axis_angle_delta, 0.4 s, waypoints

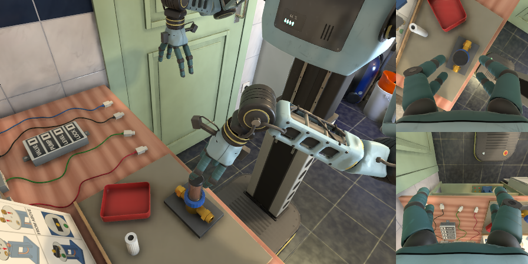R 252 -367 235, 0 0 -100, 0 100 0, 112, tips 19 -66 131, 19 66 131, -19 66 131, -19 -66 131. L 466 32 202, 20 -30 -93, -88 -48 -3, 57, tips 19 37 131, 19 -37 131, -19 -37 131, -19 36 131. Base. Camera 763 298 688, -51 -52 -68, -75 66 7

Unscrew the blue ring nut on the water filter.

right position: 0.0 0.0 0.0; rotation: 1.00 0.03 0.00 0.1
left position: 0.9 -1.2 -6.2; rotation: 0.65 0.27 -0.72 30.3; gripper: 6.0; thumb: 0.0 0.0 0.0; index: 0.0 -0.2 0.0; middle: 0.0 -0.2 0.0; ring: 0.0 0.2 0.0
base: 0.0 0.0 0.0
